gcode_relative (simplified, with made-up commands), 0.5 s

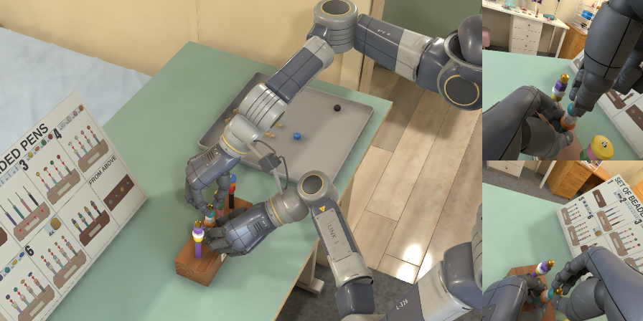R 557 -31 156, 0 0 -100, 89 45 0, 5, tips 14 35 124, 24 55 126, 6 55 125, -10 40 63, -22 39 57. L 558 -33 86, 74 -36 -58, -43 -90 0, 4, tips 15 -39 124, 21 -56 125, 4 -60 125, -12 -53 122, -27 -55 109. Base. Camera 393 808 1111, 9 -71 -70, -99 -12 0

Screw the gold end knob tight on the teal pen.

T1 G91 G1 X0.5 Y1.1 Z-0.2 A0.3 B0.0 C-55.7 S0.0
T1 M100 (ring) 0.0 0.9 0.0
T1 M100 (little) 0.7 1.1 -1.4
T2 G91 G1 X0.0 Y0.0 Z0.0 A0.0 B0.0 C0.0 S0.0
